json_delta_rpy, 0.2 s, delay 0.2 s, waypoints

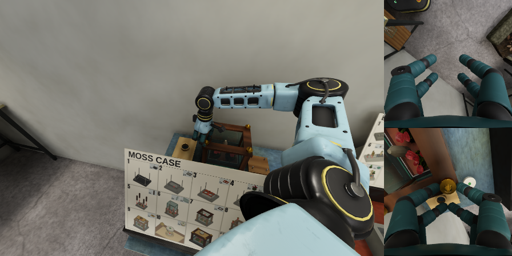R 423 -360 203, 0 0 -100, -29 96 0, 24, tips 18 -20 130, 19 21 131, -19 7 125, -19 -8 126. L 444 393 297, 1 0 -100, 10 100 0, 36, tips 19 26 131, 19 -26 131, -19 -26 131, -19 26 131. Base. Head -39 44. Camera 118 -51 698, 56 -45 -70, -62 -78 0

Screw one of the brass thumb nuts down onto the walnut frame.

{"right": {"position": {"x": -15.8, "y": 13.5, "z": -0.5}, "rotation": {"roll": -0.2, "pitch": -0.1, "yaw": 65.4}, "grip": 0.20, "thumb": {"thumb_x": -0.1, "thumb_y": 1.1, "thumb_z": -0.4}, "index": {"index_x": 0.0, "index_y": -0.7, "index_z": -0.4}, "middle": {"middle_x": 0.0, "middle_y": -0.3, "middle_z": -0.2}, "ring": {"ring_x": 0.0, "ring_y": 0.9, "ring_z": -0.3}}, "left": {"position": {"x": -0.4, "y": -0.1, "z": 0.2}, "thumb": {"thumb_x": 0.0, "thumb_y": 0.0, "thumb_z": -0.1}, "index": {"index_x": 0.0, "index_y": 0.4, "index_z": -0.1}, "middle": {"middle_x": 0.0, "middle_y": 0.2, "middle_z": -0.2}, "ring": {"ring_x": 0.0, "ring_y": -0.4, "ring_z": 0.0}}, "base": {"forward": -0.4, "left": -0.3, "turn_left": 0.0}}
